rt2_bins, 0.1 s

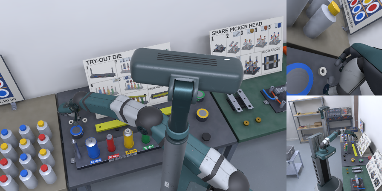R 146 764 37, 17 1 -98, -11 99 -1, 18, tips 17 24 106, 17 70 108, 6 44 74. Base. Camera -392 78 1166, 56 30 -77, 46 -89 -1

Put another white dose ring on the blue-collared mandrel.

0 127 128 127 128 128 128 208 128 128 128 128 128 128 128 128 128 128 128 128
